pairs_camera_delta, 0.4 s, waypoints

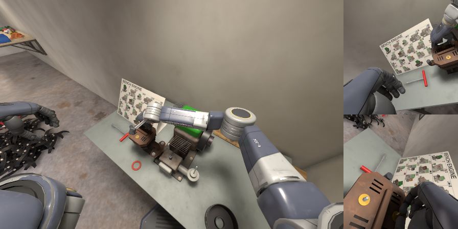R -143 71 660, 10 60 79, -73 -50 47, 0, tips 17 36 105, 19 57 107, 6 43 67, -10 40 59, -21 40 54. L -411 50 375, 0 68 73, -25 71 -66, 35, tips 15 -22 124, 21 -72 126, 4 -72 125, -13 -73 121, -28 -74 110. Base. Head 5 47. Camera 722, 0 -68 -73

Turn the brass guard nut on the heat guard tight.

R: rotation rx=+0.2 ry=+15.5 rz=+16.9 grip=+2 thumb thumb_x=+0 thumb_y=-2 thumb_z=+0 index index_x=+0 index_y=+3 index_z=+0 middle middle_x=+0 middle_y=+0 middle_z=+1 ring ring_x=+0 ring_y=+0 ring_z=+1 little little_x=+0 little_y=+0 little_z=+0 | L: position x=+0 y=+0 z=-1 rotation rx=+0.1 ry=-0.7 rz=-0.4 thumb thumb_x=+0 thumb_y=+0 thumb_z=+1 index index_x=+0 index_y=+0 index_z=+0 middle middle_x=+0 middle_y=+0 middle_z=+0 ring ring_x=+0 ring_y=+0 ring_z=+0 little little_x=-1 little_y=+1 little_z=+0 | base forward=+0 left=+0 turn_left=+0.0
